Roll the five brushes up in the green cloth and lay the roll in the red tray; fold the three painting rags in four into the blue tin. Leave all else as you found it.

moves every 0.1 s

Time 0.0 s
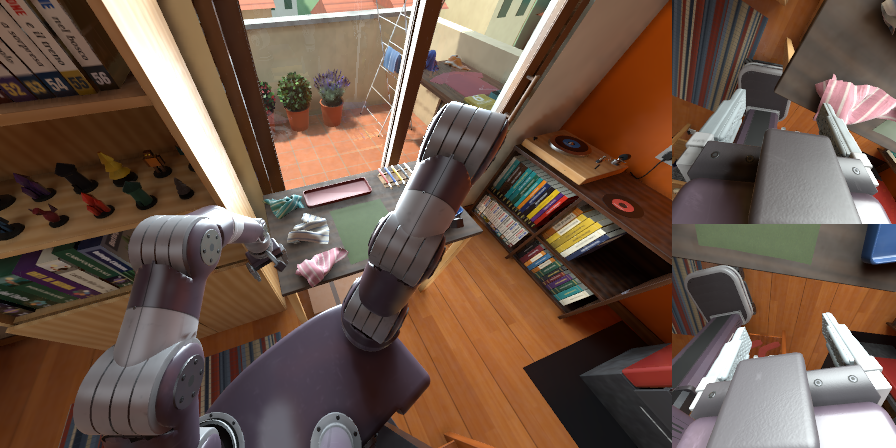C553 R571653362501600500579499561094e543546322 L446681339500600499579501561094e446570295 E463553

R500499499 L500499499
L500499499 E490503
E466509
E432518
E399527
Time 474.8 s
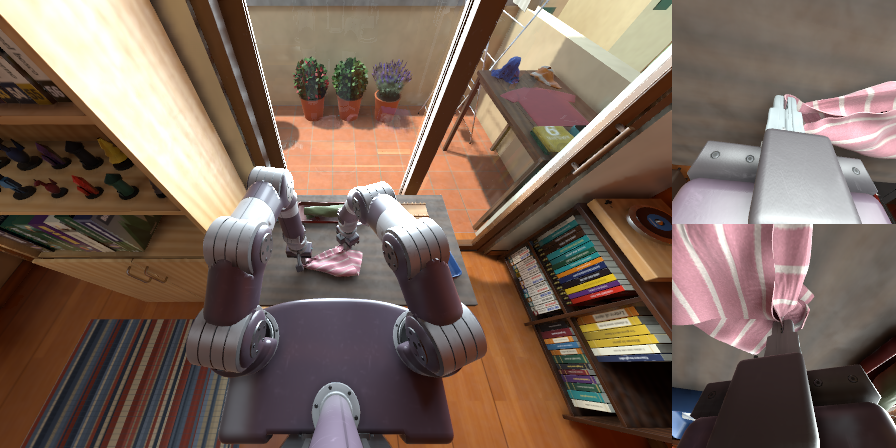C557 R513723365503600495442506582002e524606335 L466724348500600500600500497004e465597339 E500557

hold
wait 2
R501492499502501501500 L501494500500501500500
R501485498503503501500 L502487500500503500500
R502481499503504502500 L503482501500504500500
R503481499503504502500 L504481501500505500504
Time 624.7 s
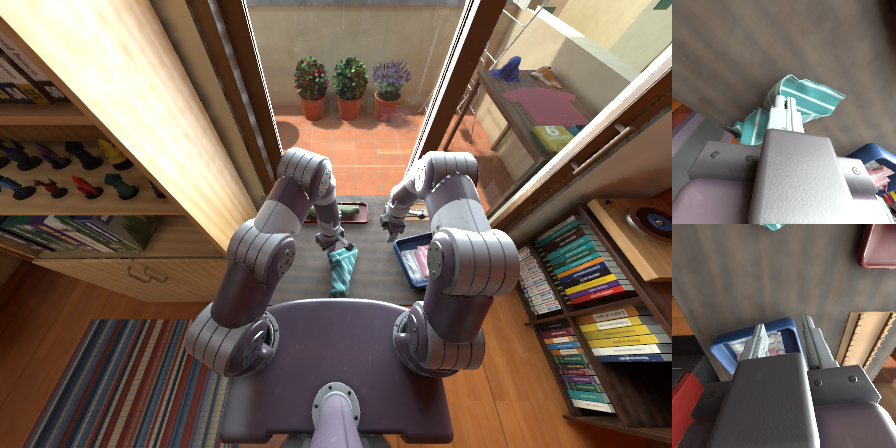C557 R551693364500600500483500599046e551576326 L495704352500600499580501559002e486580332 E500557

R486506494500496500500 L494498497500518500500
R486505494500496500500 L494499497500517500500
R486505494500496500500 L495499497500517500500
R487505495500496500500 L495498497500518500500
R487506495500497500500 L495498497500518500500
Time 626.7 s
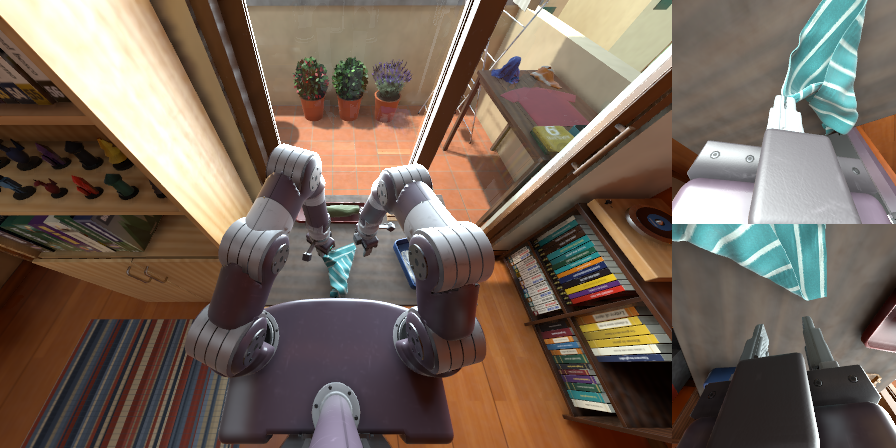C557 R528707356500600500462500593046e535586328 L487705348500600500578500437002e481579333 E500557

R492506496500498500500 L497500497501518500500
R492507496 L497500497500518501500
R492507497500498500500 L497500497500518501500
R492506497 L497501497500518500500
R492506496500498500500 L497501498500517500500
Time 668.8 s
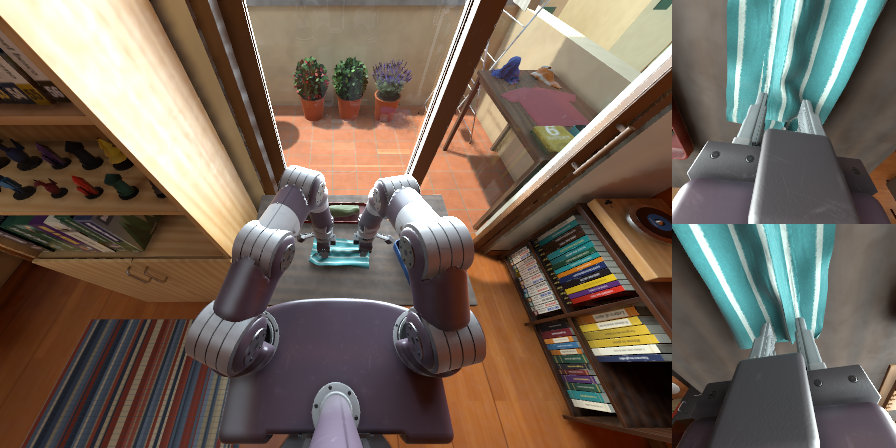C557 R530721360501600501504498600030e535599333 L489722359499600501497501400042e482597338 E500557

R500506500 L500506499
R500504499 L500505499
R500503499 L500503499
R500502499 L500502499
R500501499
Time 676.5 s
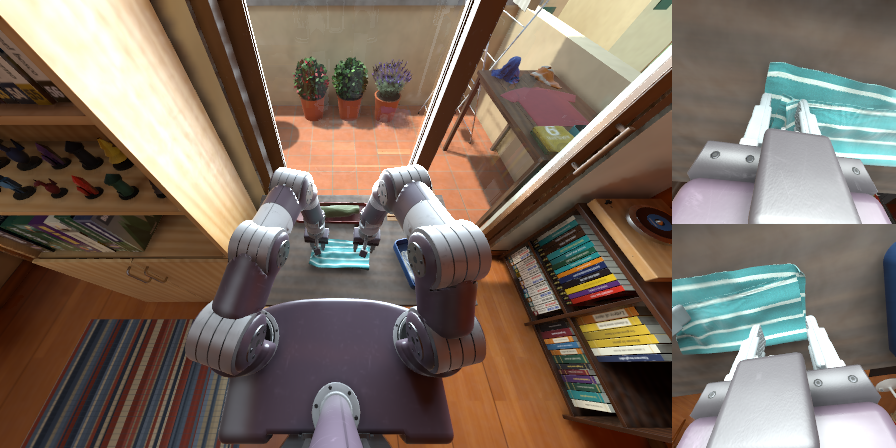C557 R528709356498600500600502494055e535587329 L481724364500600499600500492033e476601341 E500557

L500499500500500500497
hold
L499499499501500500497
hold
L500499499500500500497
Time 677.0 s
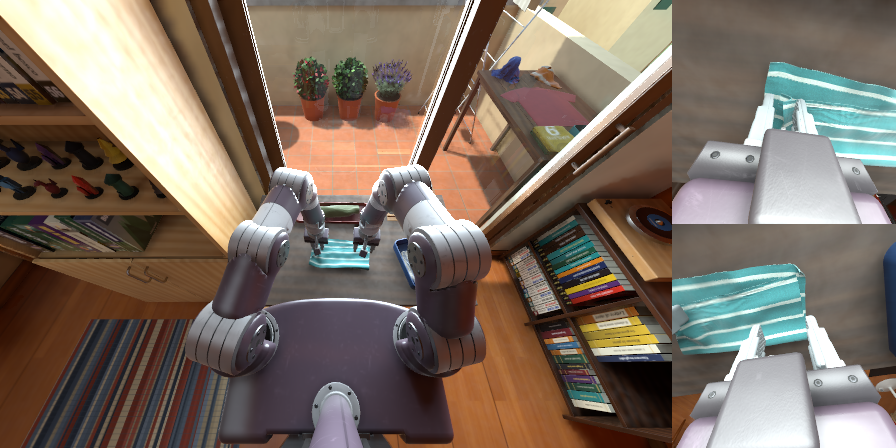C557 R528709356498600500600502494055e535587329 L481724364500600500600500492024e475601341 E500557

hold
L500499499500500500497
hold
L500499499500500500497
hold
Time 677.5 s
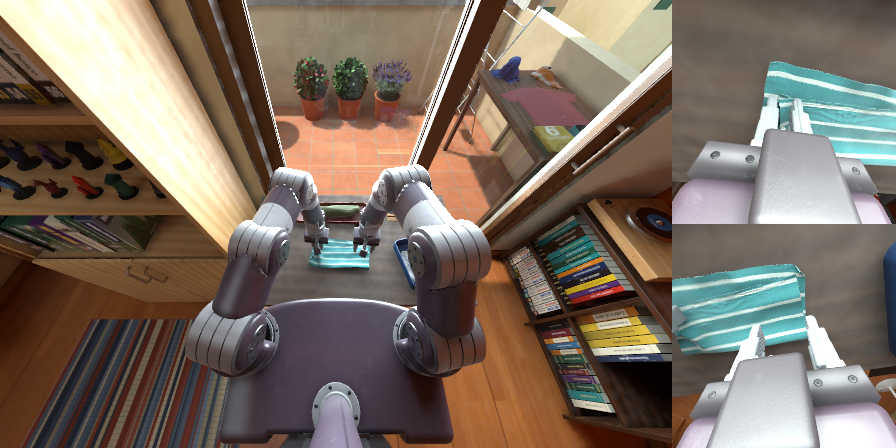C557 R528709356498600500600502494055e535587329 L481724364500600500600500492018e475601341 E500557

L500499499500500500497
hold
L500499499500500500497
hold
L500499499500500500497
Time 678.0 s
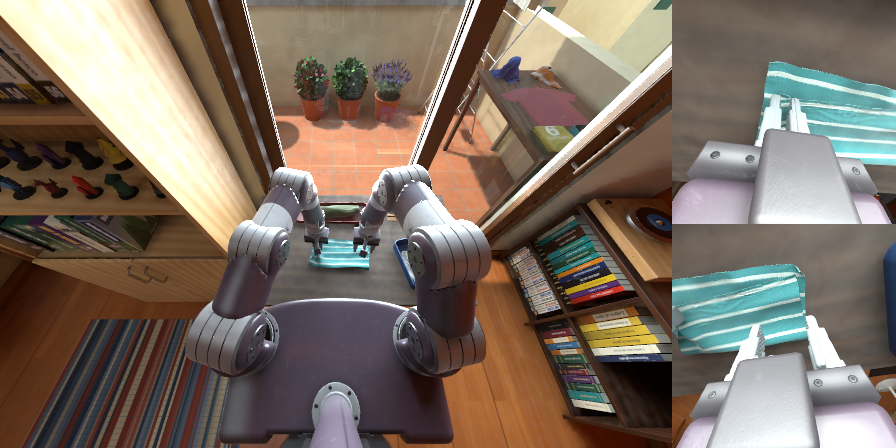C557 R528709356498600500600502494055e535587329 L481724364500600500600500492010e476601341 E500557

hold
hold
L499500499500500500497
hold
hold
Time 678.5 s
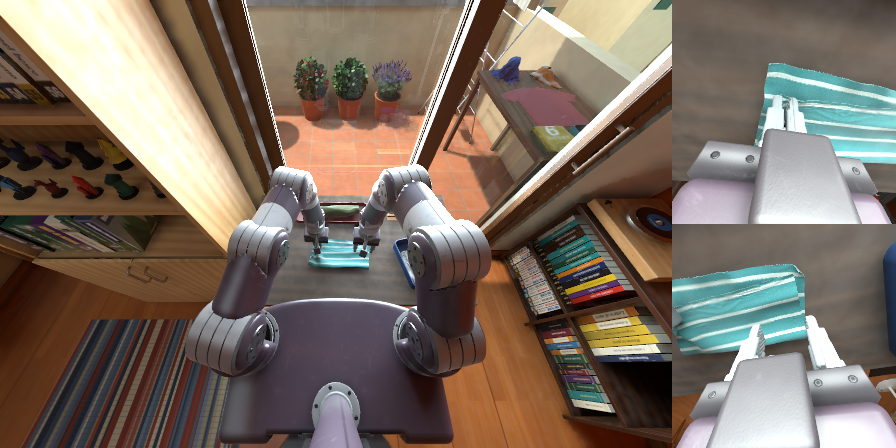C557 R528709356498600500600502494055e535587329 L481723365500600500600500493007e475600341 E500557

hold
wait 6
L499502498500500500497
hold
L499502498
hold
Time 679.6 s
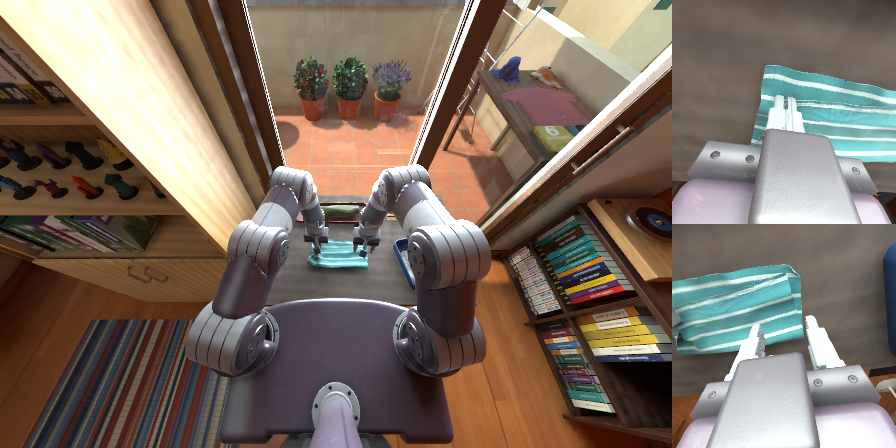C557 R528709356498600500600502494055e535587329 L481723365500600500600500493003e475600341 E500557

L499502498500500500497
hold
hold
L499502498500500500504
hold
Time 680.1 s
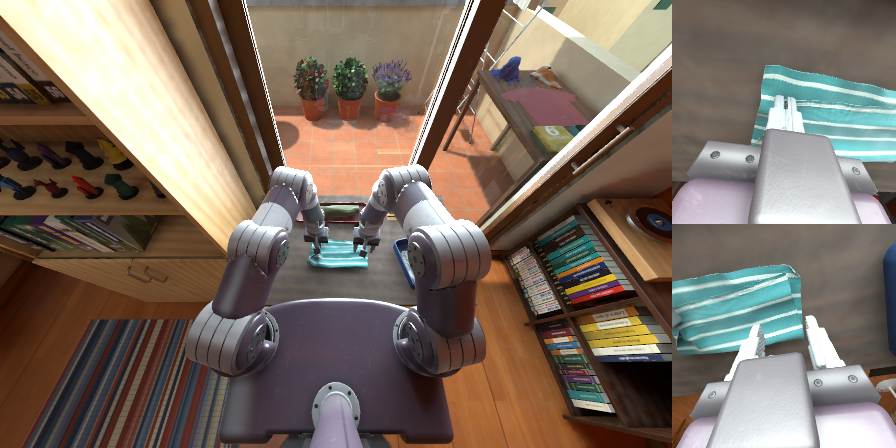C557 R528709356498600500600502494055e535587329 L481723365500600500600500492003e475600341 E500557

hold
L499499500
L500495501
L500493503
L500492504
L500493506
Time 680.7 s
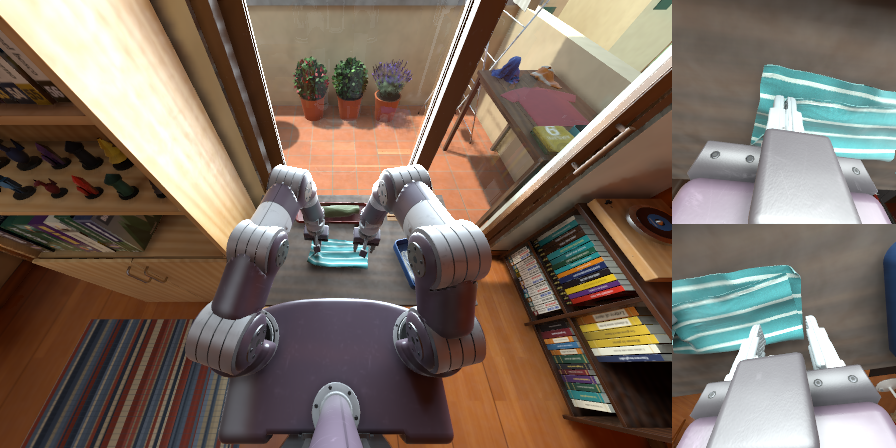C557 R528709356498600500600502494055e535587329 L481721366500600500600500492003e475599341 E500557

L500494507
L500496507
L500497507
L500499507
L500501507
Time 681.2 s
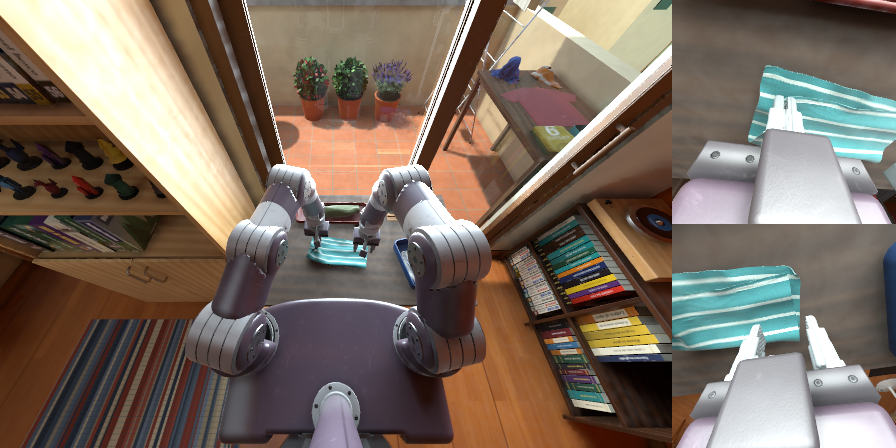C557 R528709356498600500600502494055e535587329 L482720370500600499600500492003e474599341 E500557

L500503506
L500504505
hold
hold
L500499499
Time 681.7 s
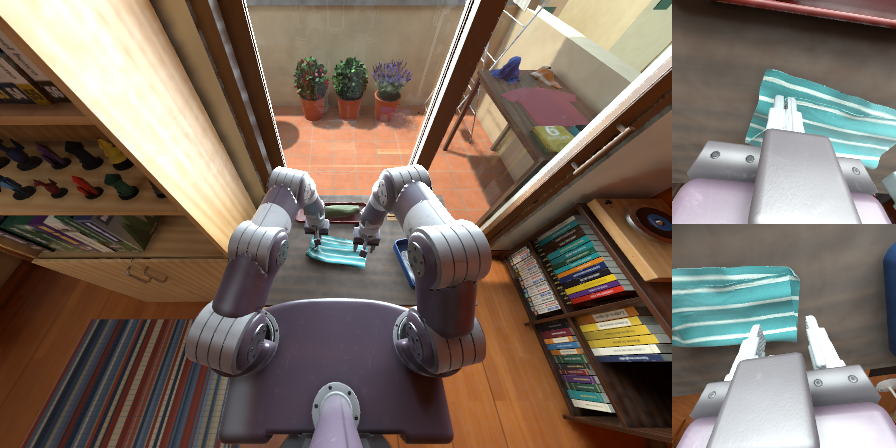C557 R528709356498600500600502494055e535587329 L482721372500600500600500492003e474601342 E500557

hold
L500499499500500500540
L499499499500500500540
L498499499500500500535
L497499499
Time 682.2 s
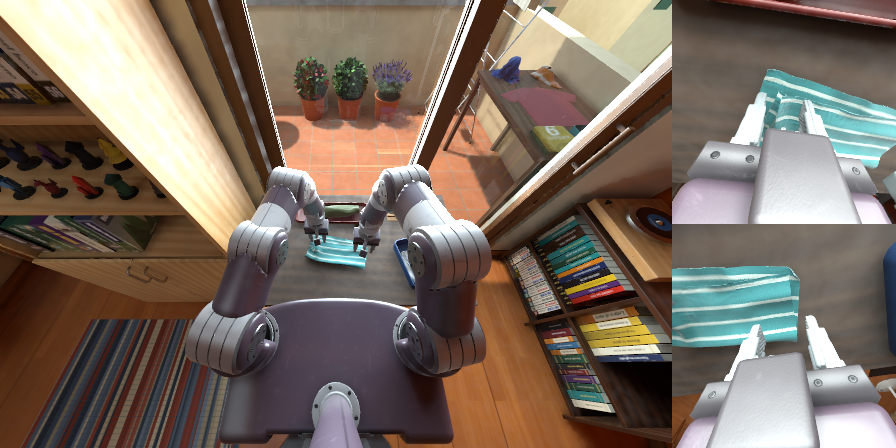C557 R528709356498600500600502494055e535587329 L481721372500600500600500492056e474601342 E500557

hold
L499499499
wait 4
L499494499
L499489499
L499486499
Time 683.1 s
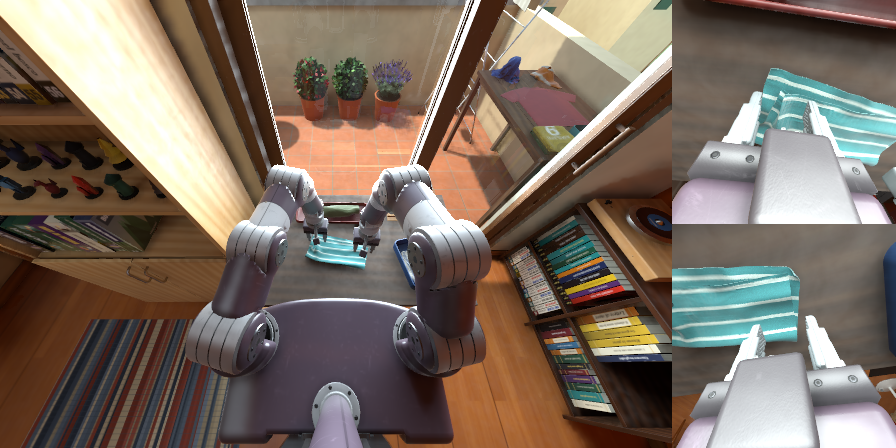C557 R528709356498600500600502494055e535587329 L481719372500600500600500492055e473599342 E500557

L498487499
L497486499
L496486498
L493484497
L489483496
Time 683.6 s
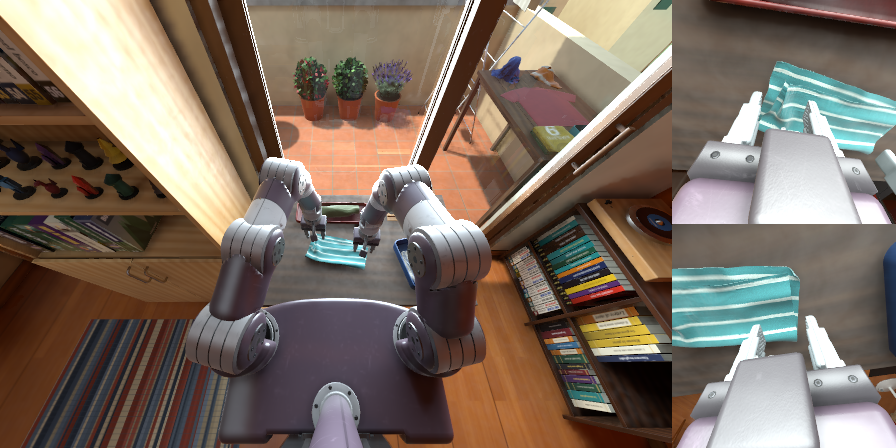C557 R528709356498600500600502494055e535587329 L479712372500600500600500492055e472592341 E500557

L486482495
L484482495
L485483495
L487485495
L491490496
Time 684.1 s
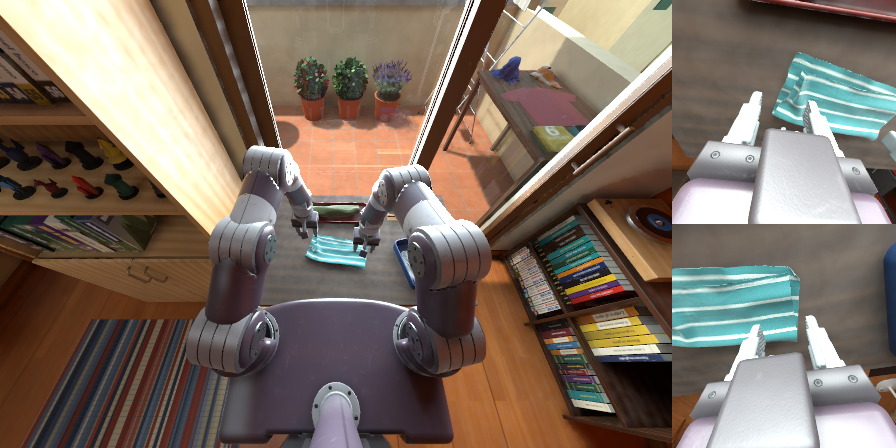C557 R528709356498600500600502494055e536587329 L472703370500600500600500492055e467583339 E500557

L495494497
L498497498
hold
hold
R497506499500502500508
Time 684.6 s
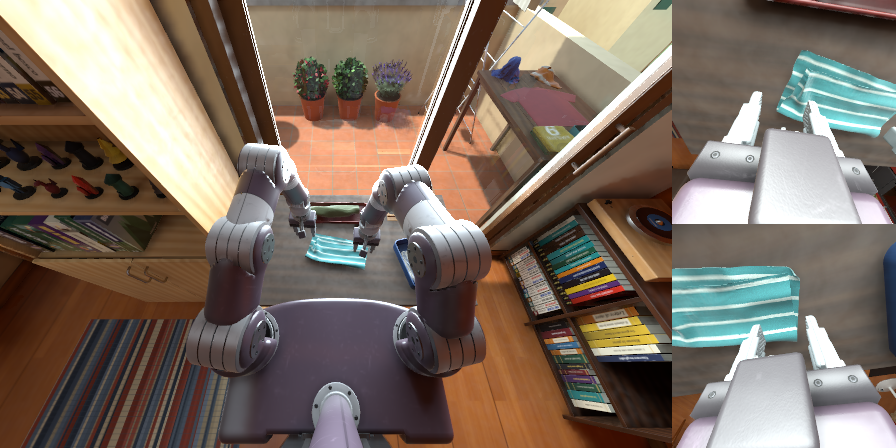C557 R528709356498600500600502494055e536587329 L470702369500600500600500492055e466582338 E500557

R495513500500504500500
R493516500500505500500
R493516500500505500500
R494515499500504500500
R495512499501504500500 L500499499
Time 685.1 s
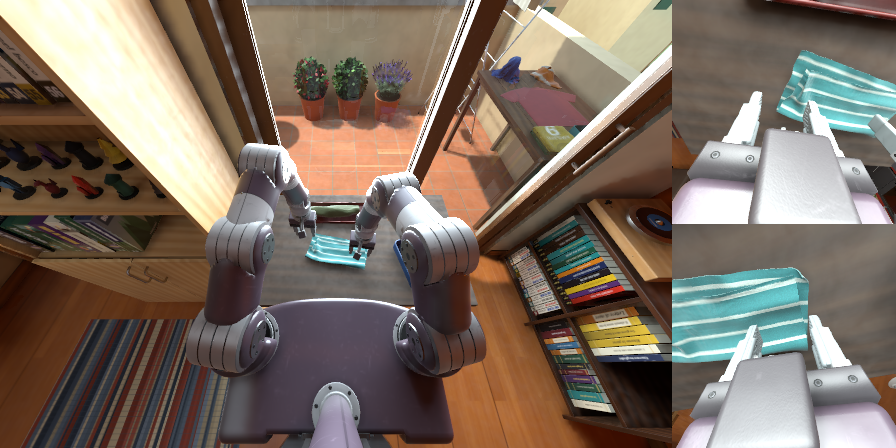C557 R525717356498600499599502486063e533595331 L470702369500600500600500492055e466582338 E500557

R496508500
R498504500500501500500
hold
hold
R500499499
hold
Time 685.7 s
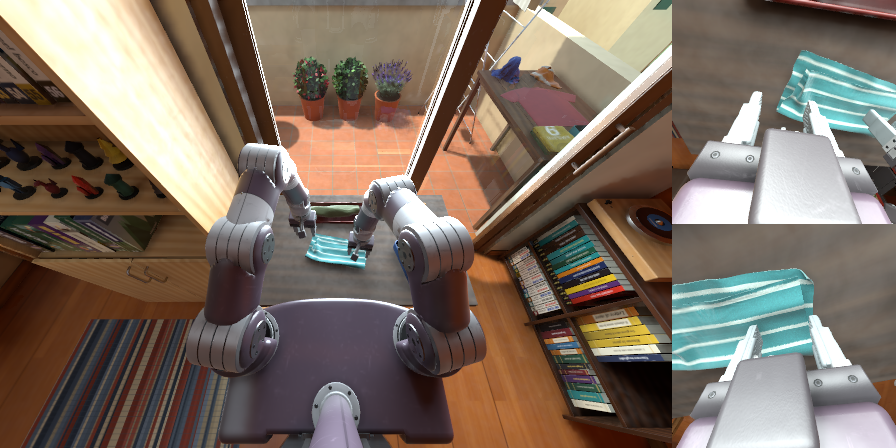C557 R524720356498600500599502484063e532597332 L470702369500600500600500492055e466582338 E500557

hold
R500502499
R500505499
R500506499
R500506499
hold
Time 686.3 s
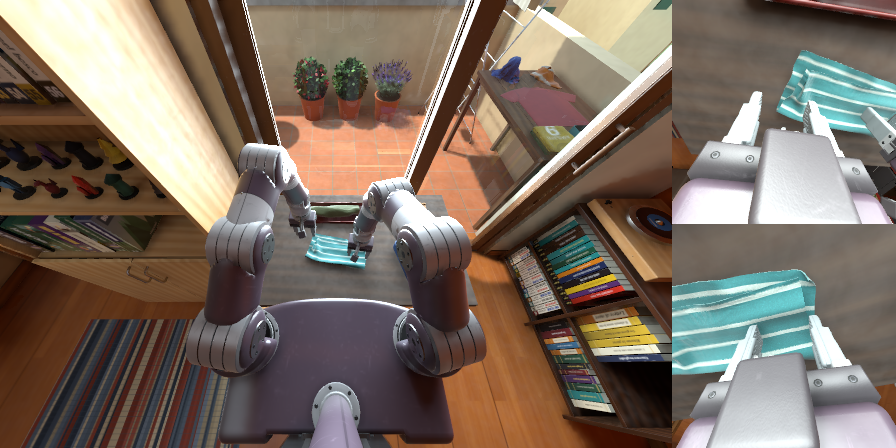C557 R524722356498600500599502484063e532600332 L470702369500600500600500492055e466582338 E500557

hold
hold
hold
R499501500
R498502500500500499500
R498503500
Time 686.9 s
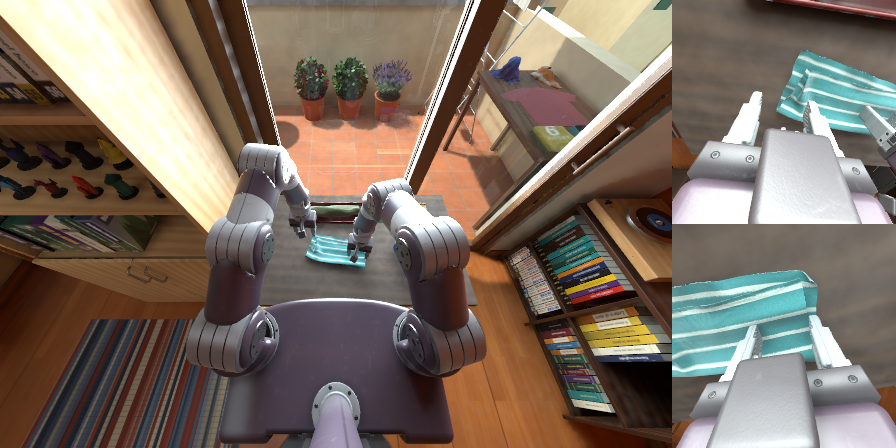C557 R524723357498600500599502483063e531601332 L470702369500600500600500492055e466582338 E500557

R498502499
R499502499
R500503499500500500497
R500502499500500500509
R500502499
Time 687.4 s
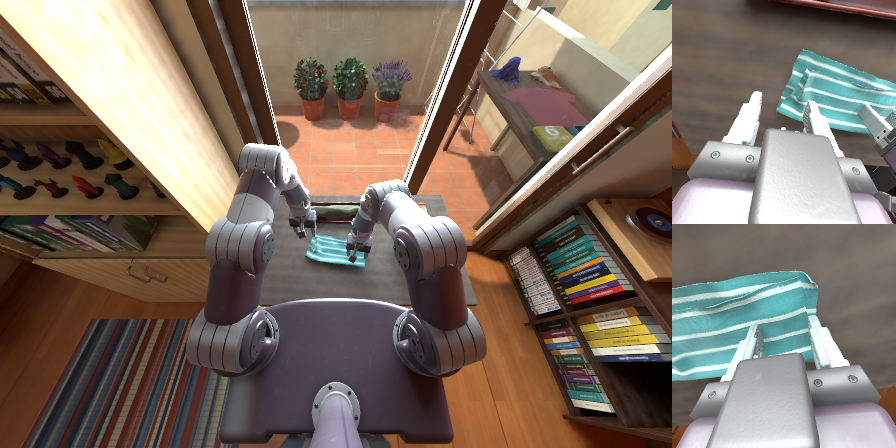C557 R523724357500600500599500483062e530602333 L470702370500600500600500492055e466582339 E500557

hold
hold
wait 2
R500502498500500501497
hold
R500502499500500501497
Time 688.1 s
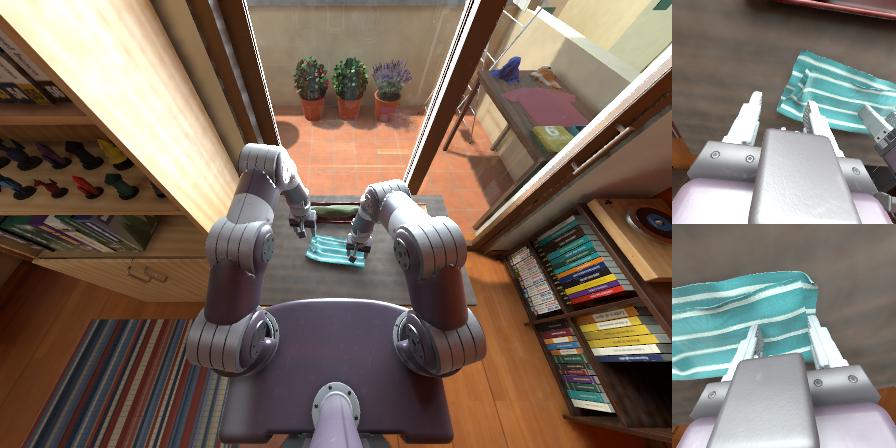C557 R523724357500600500599500483056e530602333 L470702370500600500600500492055e466582339 E500557

hold
R500502499500500501497
hold
R500502499500500500497
hold
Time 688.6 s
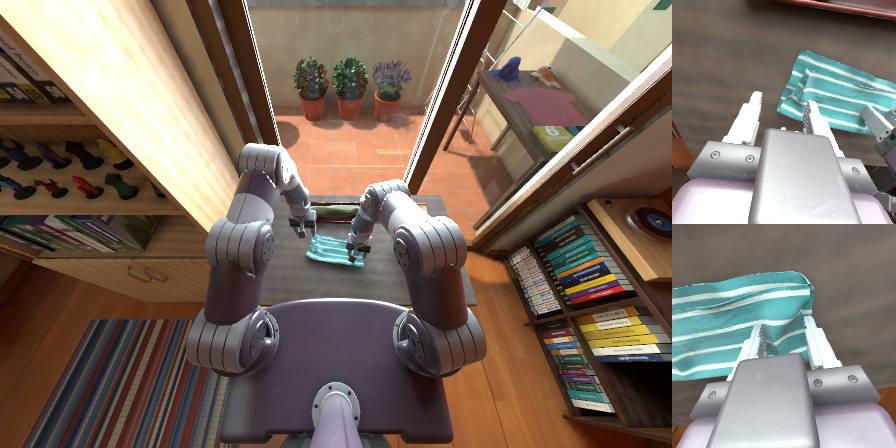C557 R523724357500600500599500483051e530602333 L470702370500600500600500492055e466582339 E500557

R500502498500500501497
hold
R500502498500500501497
hold
R500502499500500500497
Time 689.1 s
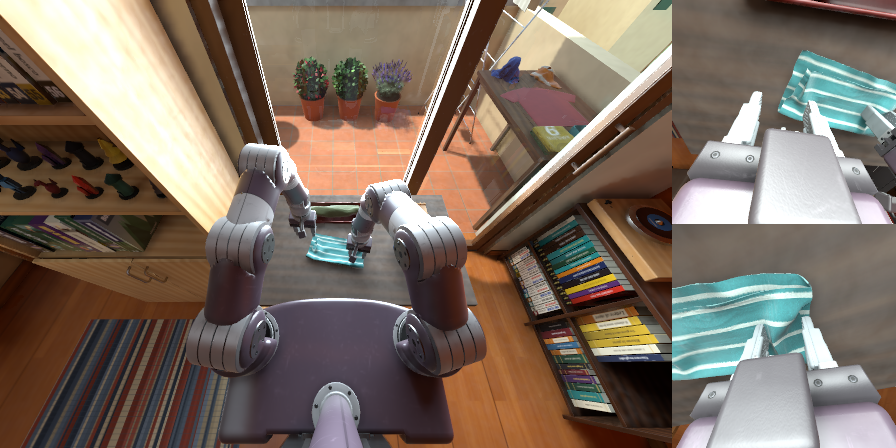C557 R523724357500600500599500483043e530601333 L470702370500600500600500492055e466582339 E500557

hold
R500502499500500501497
hold
R500502498500500501497
hold
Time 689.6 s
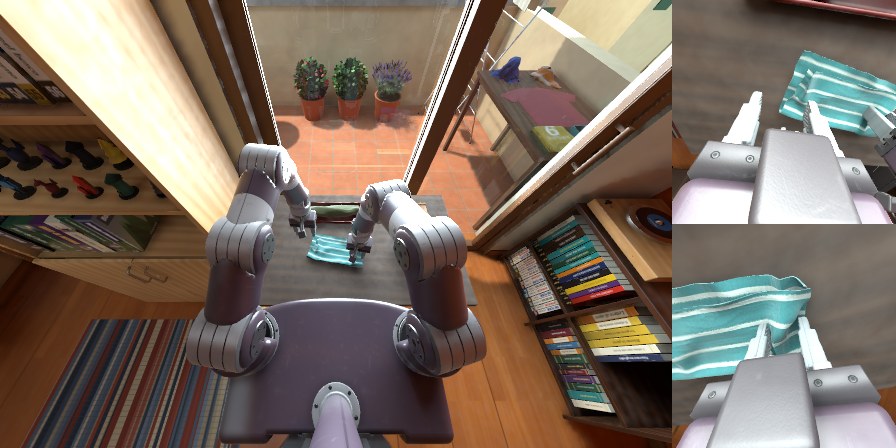C557 R523724357499600500599501483037e531601333 L470702370500600500600500492055e466582339 E500557

R500502499500500500497
hold
R499502499500500501497
hold
R500502498500500501497
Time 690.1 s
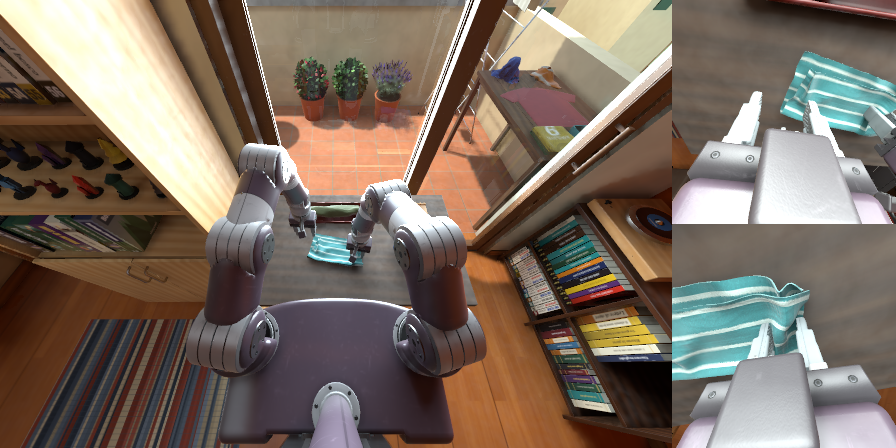C557 R523724357499600500599501483029e530602333 L470702370500600500600500492055e466582339 E500557

hold
R500502498500500500497
hold
R500502499500500500497
hold
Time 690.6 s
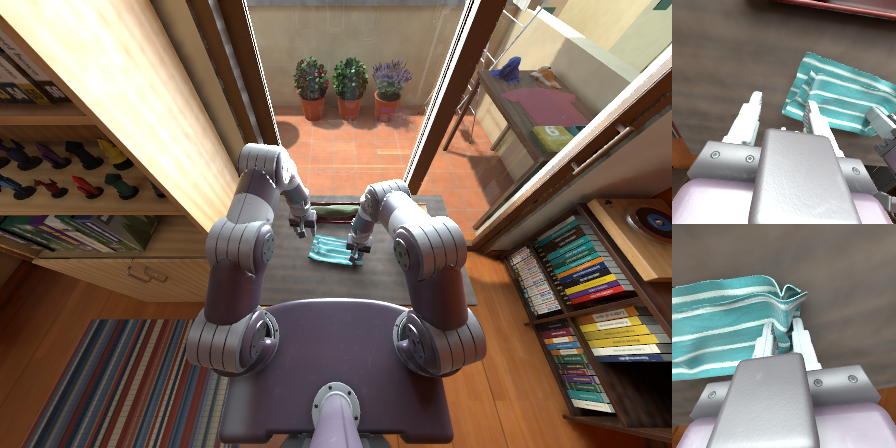C557 R523724357500600500599500483024e530601333 L470702370500600500600500492055e466582339 E500557

R500502499500500501497
hold
R500502499500500500497
hold
R500502499500500501497
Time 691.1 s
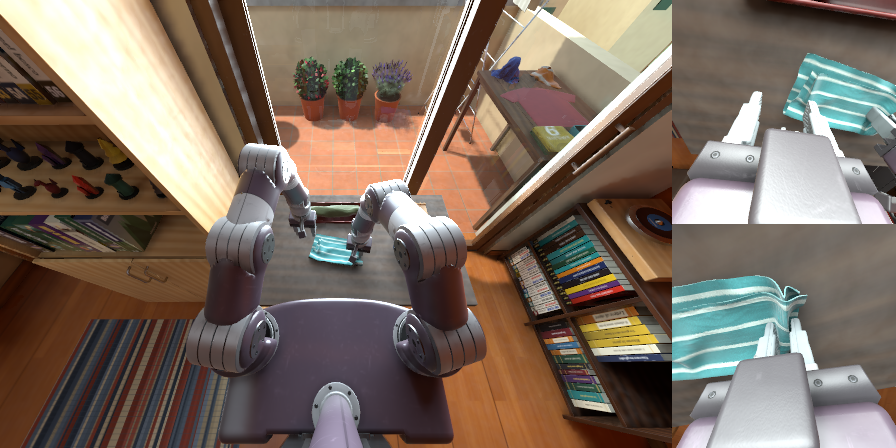C557 R523724357500600500599500483017e530601333 L470702370500600500600500492055e466582339 E500557

hold
hold
R500503499500500500500
hold
hold
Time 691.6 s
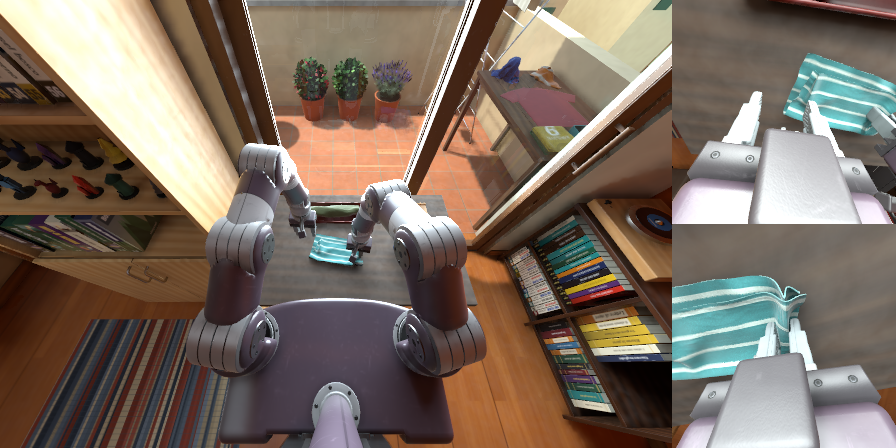C557 R523724357499600500599501483017e531601333 L470702370500600500600500492055e466582339 E500557

hold
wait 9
R500502499500500500491
R500502499500500500491
R500503498500500500494
R500503498500500501494
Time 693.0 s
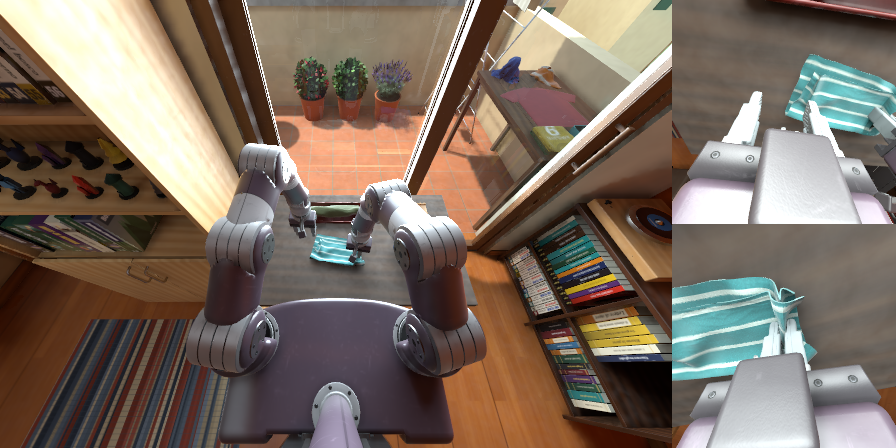C557 R523724357500600500599500483009e530601333 L470702370500600500600500492055e466582339 E500557

hold
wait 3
R500502498
R500501498
R500499498
R500496498
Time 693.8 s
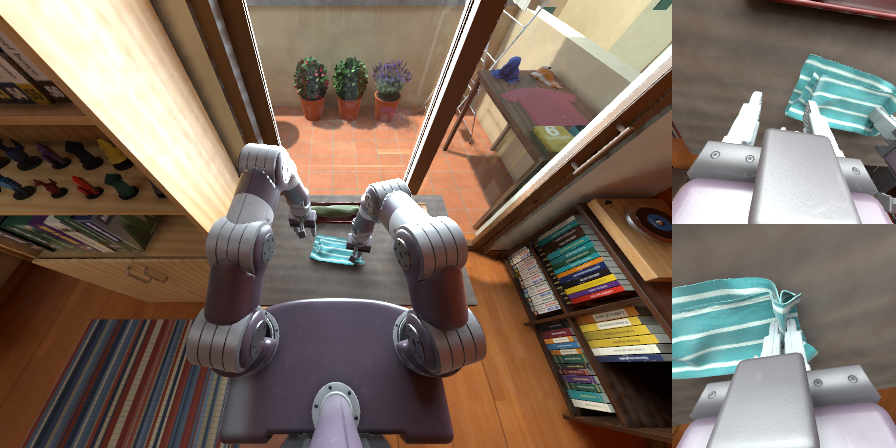C557 R523723357499600500599501483005e531601332 L470702369500600499600500492055e466582338 E500557

R501493498
R500491499
R500490498
R500491499
R500494499
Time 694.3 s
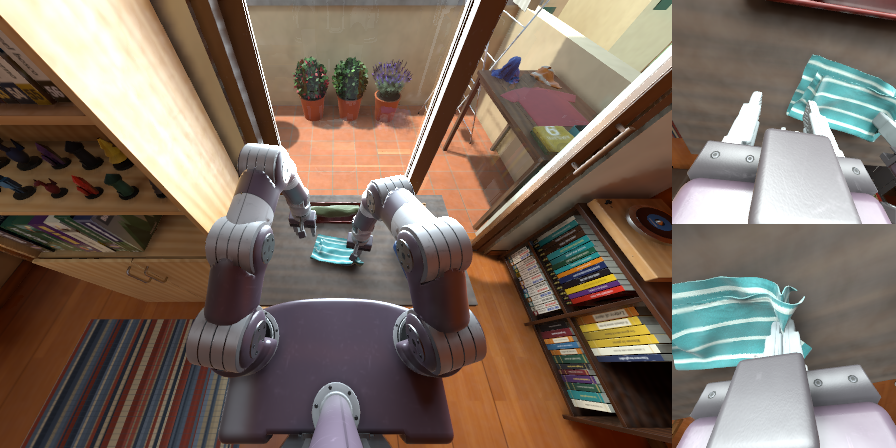C557 R523719357499600500599501483005e531597332 L470702369500600500600500492055e466582338 E500557

hold
hold
hold
R499494499
R498488500
R497486500
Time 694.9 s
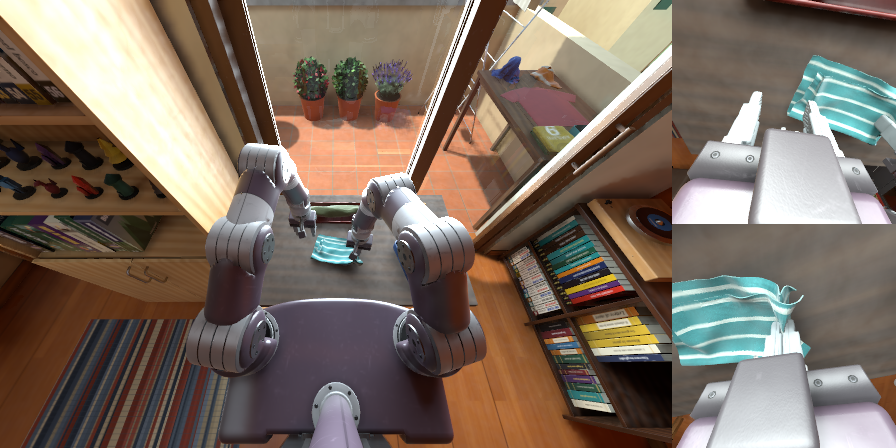C557 R523717356499600500599501483005e531595331 L470702369500600499600500492055e466582338 E500557

R497486500
R497486499
R496486500
R496486500
R497487500
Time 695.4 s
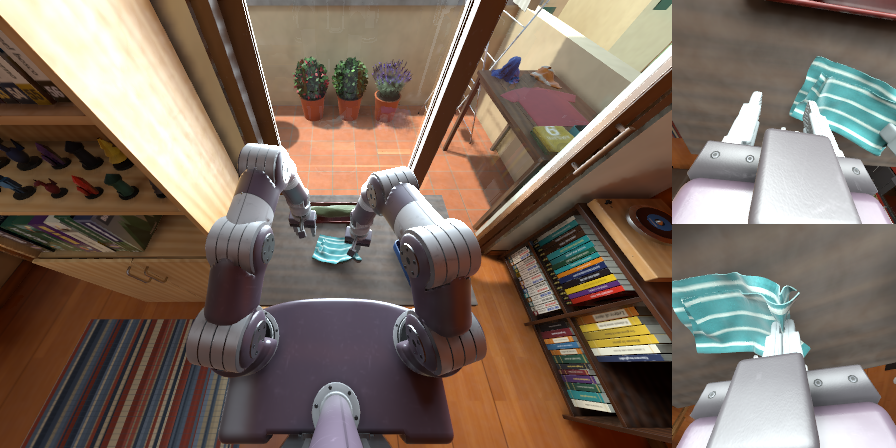C557 R521710357499600500599501483005e530589329 L470702369500600499600500492055e466582338 E500557

R498491500
hold
hold
hold
R500492499500499500500
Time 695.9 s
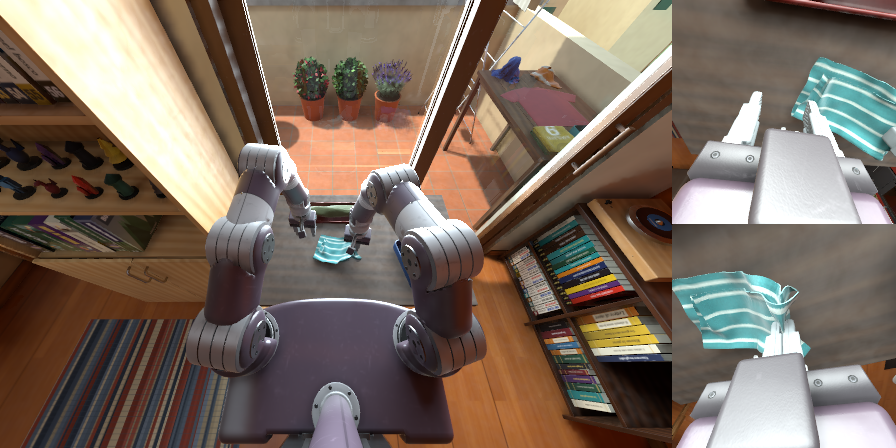C557 R520707357499600500599501483005e530587329 L470702369500600500600500492055e466582338 E500557

R500483498
R499479498500498499500
R499479499
R499480499500499500500
R499480499500498500500
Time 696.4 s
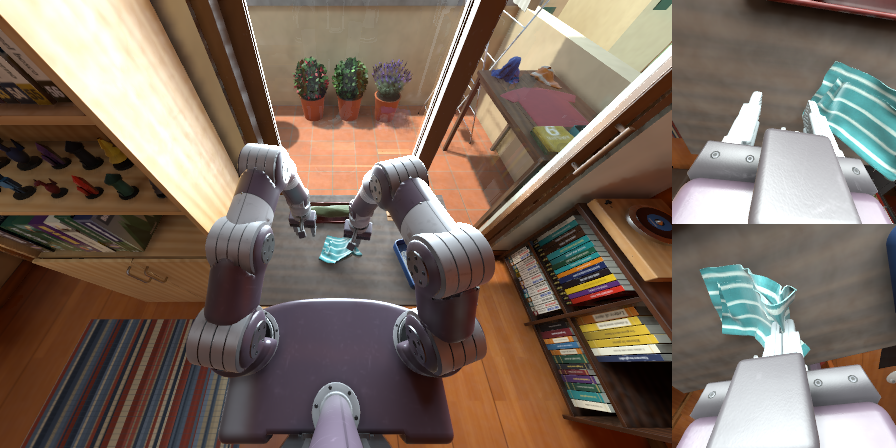C557 R520697357499600500599501486005e530579326 L470702369500600499600500492055e466582338 E500557

R499480499
R499479499499498499500
R499480498
R499480499500499500500
R499481499500499500500
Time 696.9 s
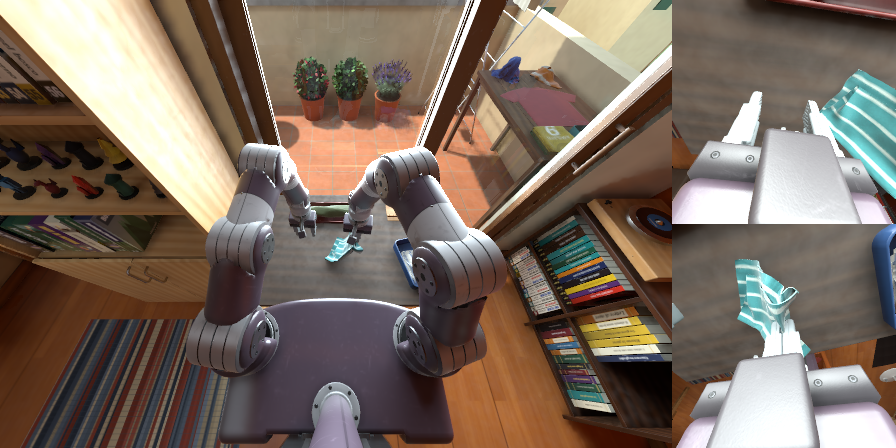C557 R519687357500600500599500489005e531571322 L470702369500600499600500492055e466582338 E500557

R499484499500498500500
R499489498
R500493499
hold
hold
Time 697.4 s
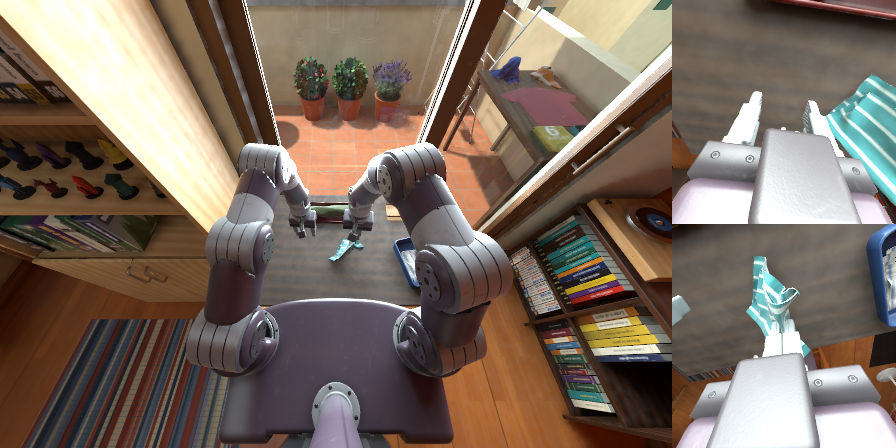C557 R519683357500600500600500490005e531568319 L470702369500600500600500492055e466582338 E500557

hold
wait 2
R502492498500499500500
R503484498
R504481498500498500500
R505482498
